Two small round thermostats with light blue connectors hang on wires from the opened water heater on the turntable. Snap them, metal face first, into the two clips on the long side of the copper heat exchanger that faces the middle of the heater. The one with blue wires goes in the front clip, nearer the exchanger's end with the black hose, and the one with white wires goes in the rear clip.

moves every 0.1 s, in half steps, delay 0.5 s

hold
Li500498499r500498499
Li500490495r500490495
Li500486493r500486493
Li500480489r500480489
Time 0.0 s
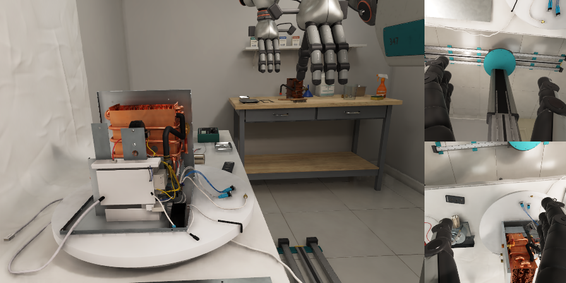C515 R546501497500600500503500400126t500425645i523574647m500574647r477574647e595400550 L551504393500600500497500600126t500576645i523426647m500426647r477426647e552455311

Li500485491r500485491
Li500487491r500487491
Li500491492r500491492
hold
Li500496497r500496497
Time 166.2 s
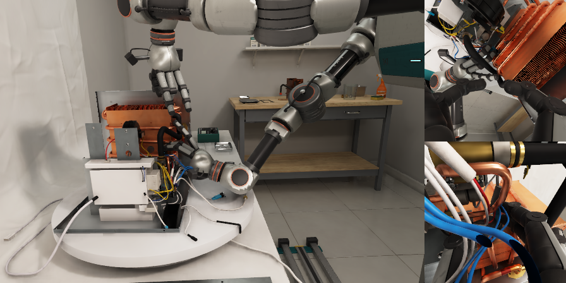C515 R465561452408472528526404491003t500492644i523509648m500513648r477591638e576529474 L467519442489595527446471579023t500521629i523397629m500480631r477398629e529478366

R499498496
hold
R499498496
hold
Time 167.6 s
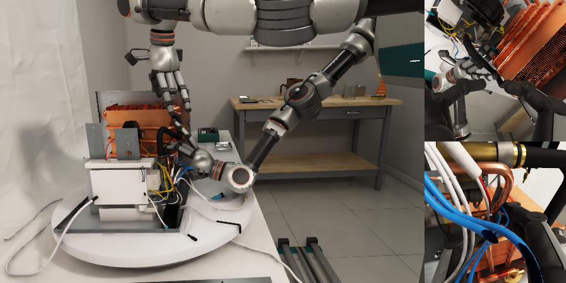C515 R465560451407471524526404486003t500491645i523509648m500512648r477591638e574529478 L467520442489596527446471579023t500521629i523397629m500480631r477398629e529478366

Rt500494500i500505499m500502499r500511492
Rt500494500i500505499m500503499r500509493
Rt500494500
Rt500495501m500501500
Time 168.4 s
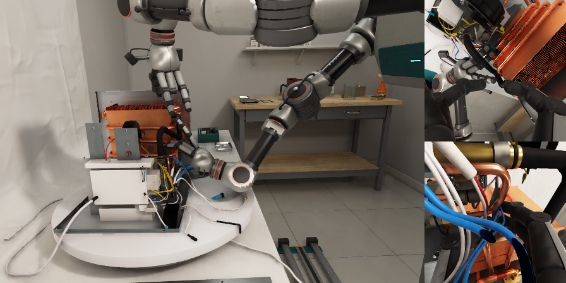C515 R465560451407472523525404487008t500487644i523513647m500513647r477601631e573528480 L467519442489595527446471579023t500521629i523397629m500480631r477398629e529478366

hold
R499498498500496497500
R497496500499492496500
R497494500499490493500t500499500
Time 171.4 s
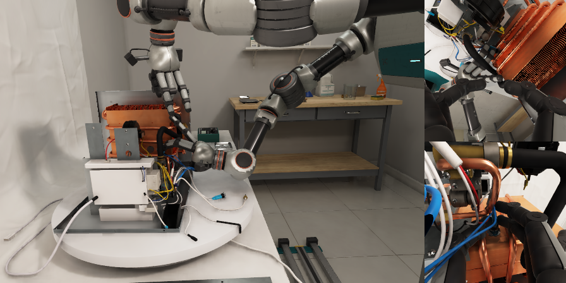C515 R464559451402483508516402491003t500487645i523508647m500509647r477598633e567521498 L467520442489596527446471579023t500521629i523397629m500480631r477398629e529478366

R500502497500502500500
R502502496500504500500
R505502496500504500500
R505502496501504502500
R505502496501506502500
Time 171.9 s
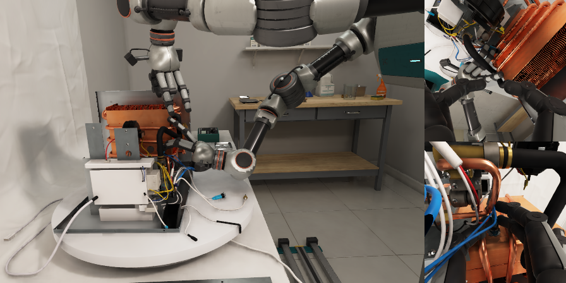C515 R464559451402483508516402491003t500487645i523508647m500509647r477592637e567521498 L467520442489596527446471579023t500521629i523397629m500480631r477398629e529478366

R504500499498510501500
R504500499496512501500
R504500499497508503500
R503500500498504501500
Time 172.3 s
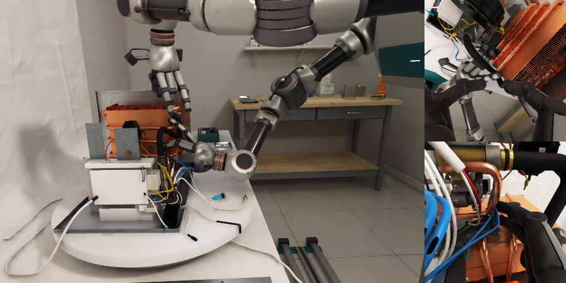C515 R465559450402483510516402491003t500488645i523508647m500509647r477591637e567522496 L467520442489596527446471579023t500521629i523397629m500480631r477398629e529478366

hold
hold
hold
R500500503
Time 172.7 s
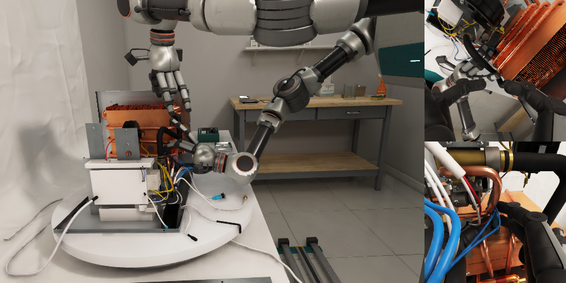C515 R466560450403482517517402491003t500488645i523508647m500509647r477591637e568524492 L467520442489596527446471579023t500521629i523397629m500480631r477398629e529478366

R500500503498500501500
R500500503
R500502503
R498502504
R500500503
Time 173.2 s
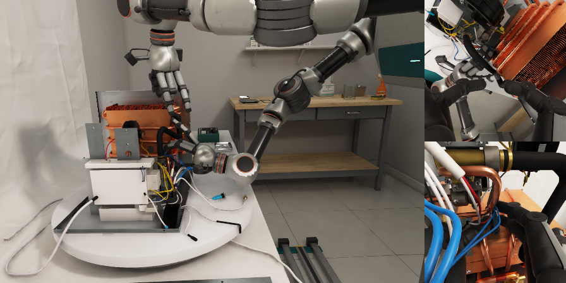C515 R466560450403482518517402491003t500488645i523508647m500509647r477591637e569524491 L467520442489596527446471579023t500521629i523397629m500480631r477398629e529478366

R501500504
R500500506498500501500
hold
R498500504
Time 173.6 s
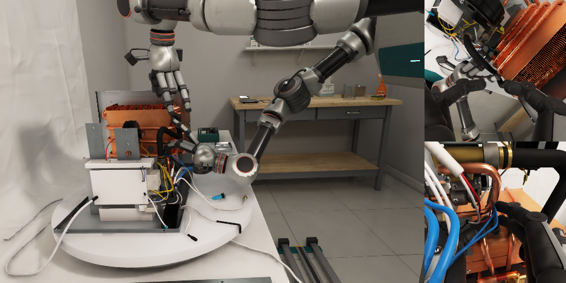C515 R466560451404481518518402492003t500488645i523508647m500509647r477591637e569524492 L467520442489596527446471579023t500521629i523397629m500480631r477398629e529478366

R497500505
hold
R497500505
hold
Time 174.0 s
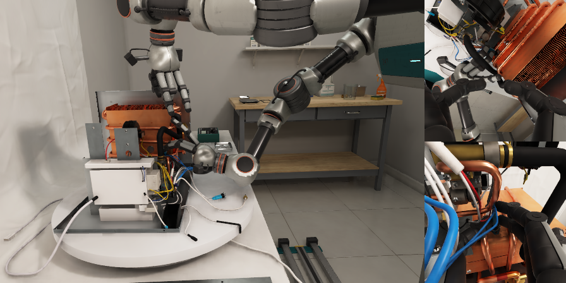C515 R466560451404481518518402493003t500488645i523508647m500509647r477591637e569524492 L467520442489595527446471579023t500521629i523397629m500480631r477398629e529478366

R497500505
hold
hold
R498500501
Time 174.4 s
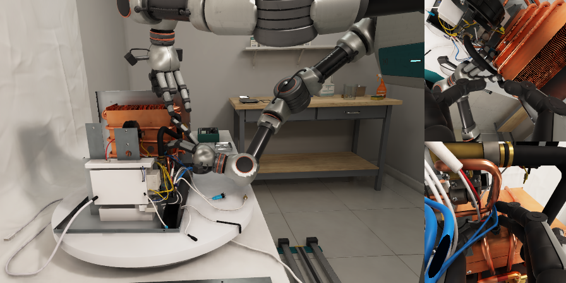C515 R466560451404481518518402493003t500488645i523508647m500509647r477591637e569524492 L467520442489595527446471579023t500521629i523397629m500480631r477398629e529478366

R500500500502500499500
R500500500
R499500498
R499500496
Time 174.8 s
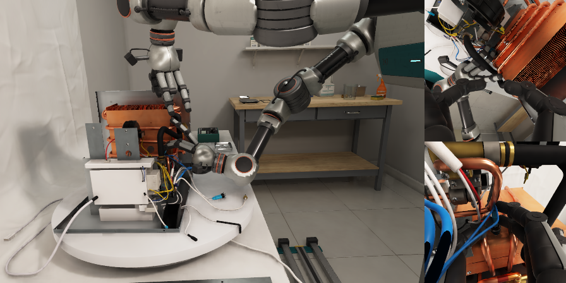C515 R465560451404481518518402493003t500488645i523508647m500509647r477591637e569524492 L467520442489595527446471579023t500521629i523397629m500480631r477398629e529478366

R500500494500498500500
R502500496503496500500
R499500496
R497502497502498499500
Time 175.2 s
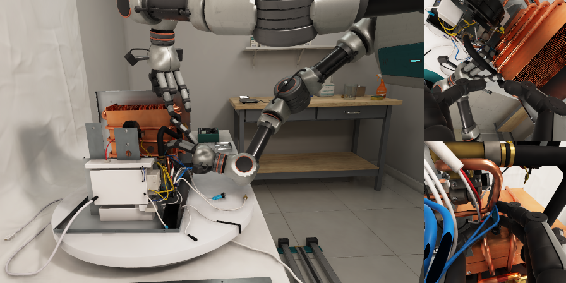C515 R465560451403481518517402492003t500488645i523508647m500509647r477591637e569524492 L467520442489596527446471579023t500521629i523397629m500480631r477398629e529478366

R497502497502498499500
R497502497
R496502498498502501500
R494502500498504501500
